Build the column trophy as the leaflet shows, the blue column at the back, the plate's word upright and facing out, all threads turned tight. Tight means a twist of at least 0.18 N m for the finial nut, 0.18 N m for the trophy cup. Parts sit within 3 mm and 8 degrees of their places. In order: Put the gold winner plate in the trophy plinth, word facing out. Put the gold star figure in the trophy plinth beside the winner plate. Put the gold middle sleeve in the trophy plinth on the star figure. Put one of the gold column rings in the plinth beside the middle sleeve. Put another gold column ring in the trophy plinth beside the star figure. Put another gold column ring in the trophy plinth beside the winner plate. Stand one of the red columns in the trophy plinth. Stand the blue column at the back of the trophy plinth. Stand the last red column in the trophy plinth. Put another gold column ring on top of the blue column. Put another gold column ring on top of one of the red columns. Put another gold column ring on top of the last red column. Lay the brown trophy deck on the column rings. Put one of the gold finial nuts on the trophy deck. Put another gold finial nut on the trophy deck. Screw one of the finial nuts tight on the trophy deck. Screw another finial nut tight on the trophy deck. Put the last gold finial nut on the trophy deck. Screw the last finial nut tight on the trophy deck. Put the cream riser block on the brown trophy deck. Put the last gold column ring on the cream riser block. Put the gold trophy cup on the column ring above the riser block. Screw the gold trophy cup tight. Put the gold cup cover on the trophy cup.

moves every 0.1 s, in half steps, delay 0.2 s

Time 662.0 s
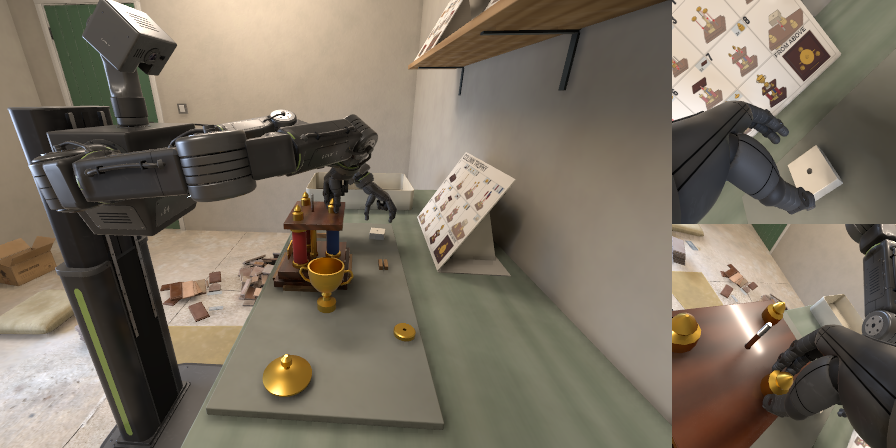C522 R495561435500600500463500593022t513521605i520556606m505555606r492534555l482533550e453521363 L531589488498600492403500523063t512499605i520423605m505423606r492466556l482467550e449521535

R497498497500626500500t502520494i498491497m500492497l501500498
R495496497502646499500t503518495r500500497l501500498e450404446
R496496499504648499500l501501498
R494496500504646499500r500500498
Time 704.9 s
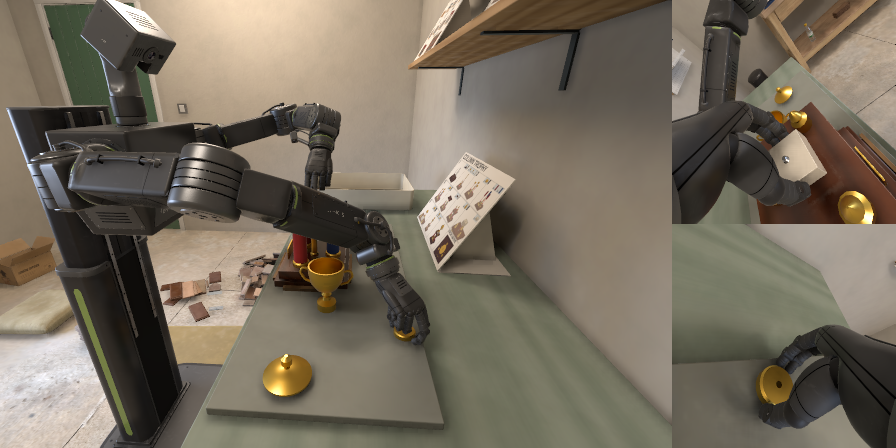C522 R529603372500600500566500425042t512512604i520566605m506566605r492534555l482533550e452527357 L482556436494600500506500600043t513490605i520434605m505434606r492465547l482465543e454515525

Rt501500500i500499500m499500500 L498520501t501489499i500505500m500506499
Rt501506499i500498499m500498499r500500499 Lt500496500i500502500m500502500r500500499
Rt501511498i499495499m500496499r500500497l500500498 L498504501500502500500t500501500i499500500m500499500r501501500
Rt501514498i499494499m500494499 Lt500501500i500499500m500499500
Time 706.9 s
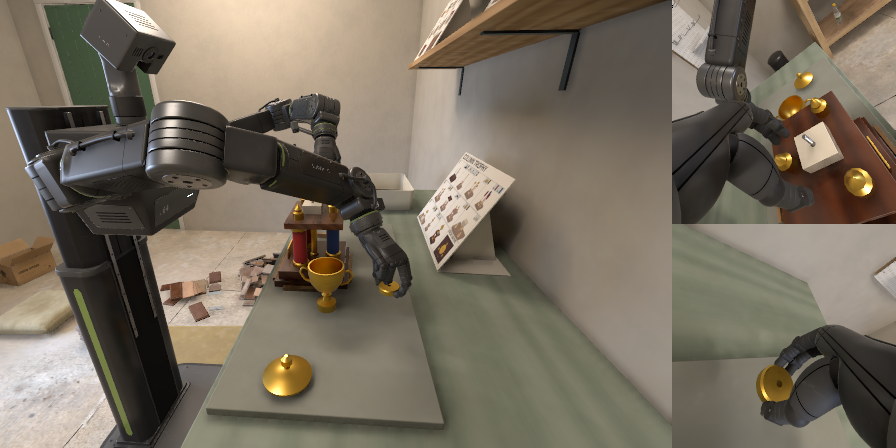C522 R521581382501600500566499425036t512515604i521563605m506563605r492535547l482535543e448514354 L487549445497600500485500599058t513496605i520426605m505426605r492466555l482467550e450511530

R424396592e465386568 L524514622501452496500
R423404596e462392579 L520524609503456495500
R421418603e464410579 L515526583503466495500
R420428609e469430577 L512524557503476497500
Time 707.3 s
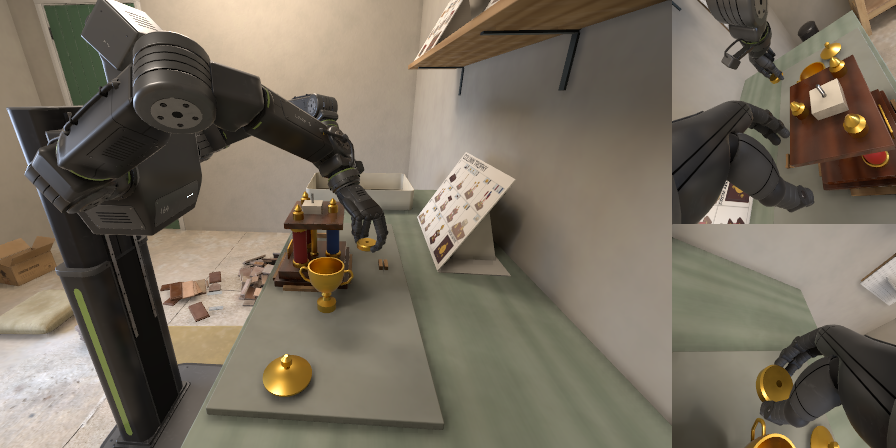C522 R510565395501600500567499425036t513515604i521563605m506562605r492536547l482535543e444495361 L492549464499600499461500592058t513496605i520426605m505426605r492466555l482467550e440512543

R418440614e469440583 L507514531501486498500
R417450619e467446592
R416456623e460448602 L499502504
R417462621e460456602
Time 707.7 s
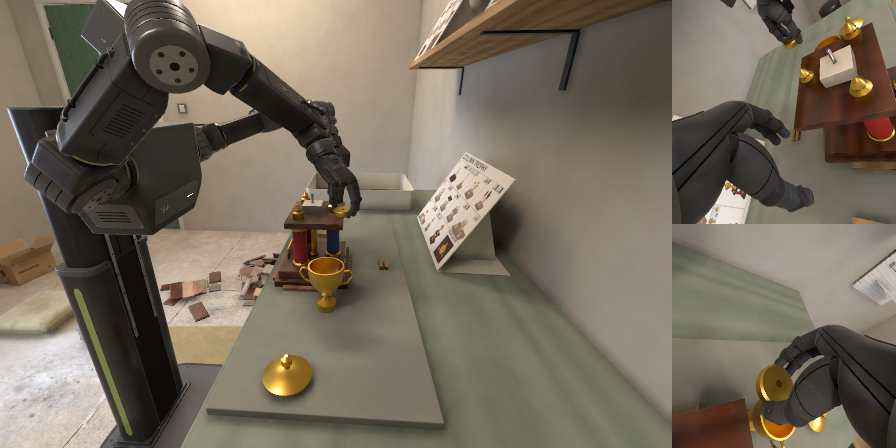C522 R498554412501600500566499425036t513515604i521563605m506562605r492536547l482535543e438482373 L494553473500600500449500586058t513496605i520426605m505426605r492466555l482467550e434514549

R425466610e473474582
R436474590e482486563
R454486565
R469498540
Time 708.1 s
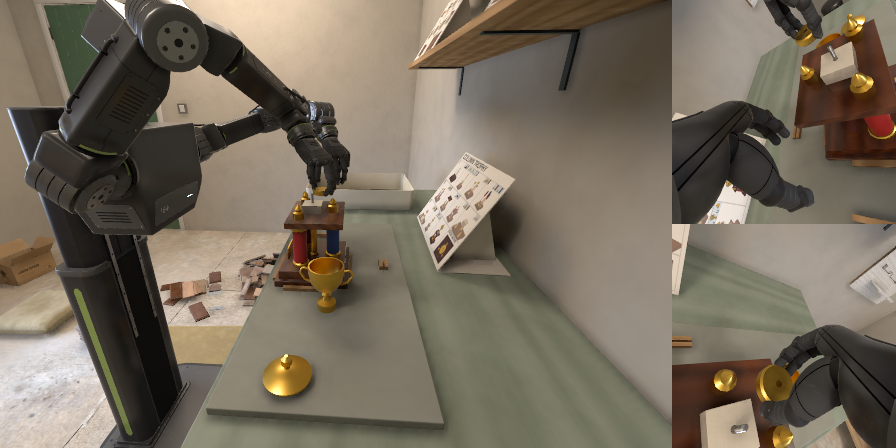C522 R487548430501600499566499425036t513515604i521563605m506562605r492536547l482535543e432475388 L494553474501600500448501586058t513496605i520426605m505426605r492466555l482467550e434514549

hold
hold
hold
hold
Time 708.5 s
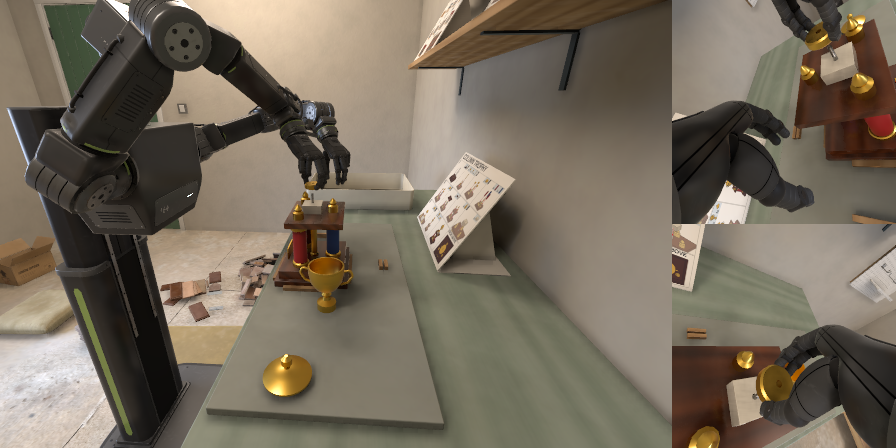C522 R482547437500600499566499425036t513515604i521563605m506562605r492536547l482535543e431474393 L495553474501600500448500586058t513496605i520426605m505426605r492466555l482467550e434514549

hold
hold
hold
R497500497 L499498496
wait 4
R497506497501500502500
R496514495
R496518495
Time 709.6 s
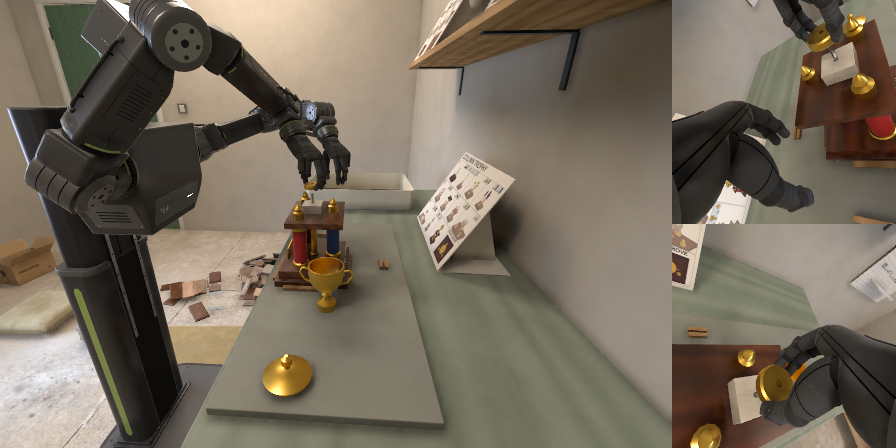C522 R482547437500600500566500425036t513515604i521563605m506562605r492536547l482535543e431474393 L495553474501600500448501586058t513496605i520426605m505426605r492466555l482467550e434514549

R496516495
R495514497e512512499
R495512497e512512499
R498512499e514512498
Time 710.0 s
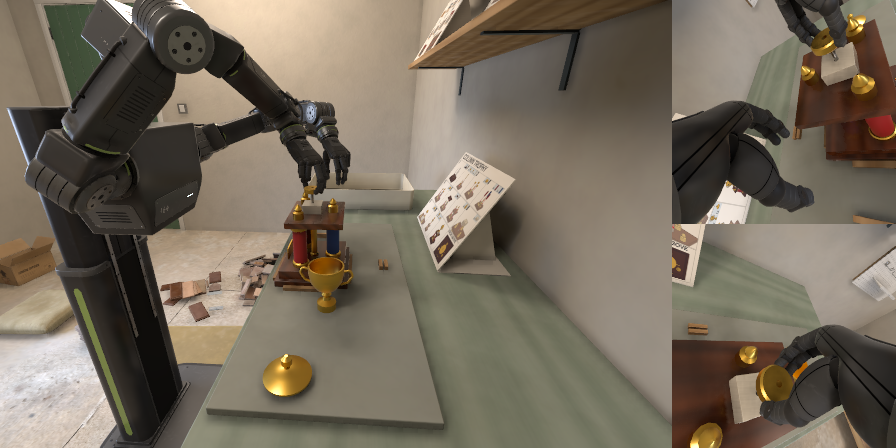C522 R482550436499600500566500425036t513515604i521563605m506562605r492536547l482535543e432475393 L495553474501600500448501586058t513496605i520426605m505426605r492466555l482467550e434514549

R498510499e511510501
hold
hold
R497500497
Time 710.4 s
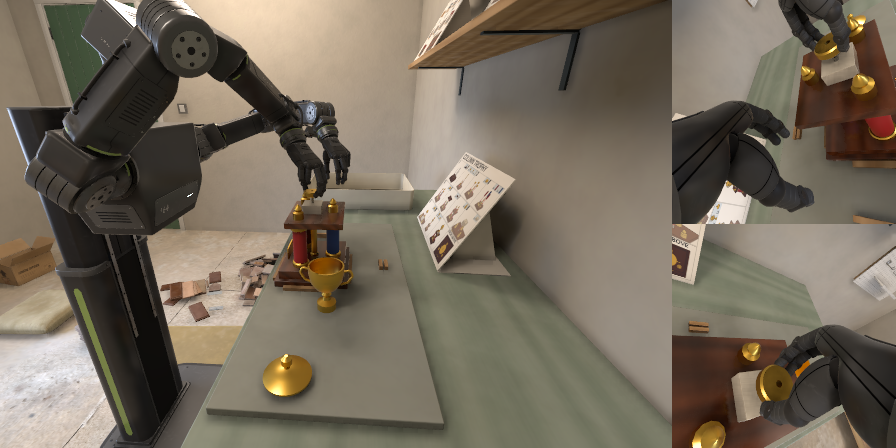C522 R481552436499600500566500425036t513515604i521563605m506562605r492536547l482535543e433476393 L495553474501600500448501586058t513496605i520426605m505426605r492466555l482467550e434514549

hold
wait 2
R498506499
R498510499
R498514499
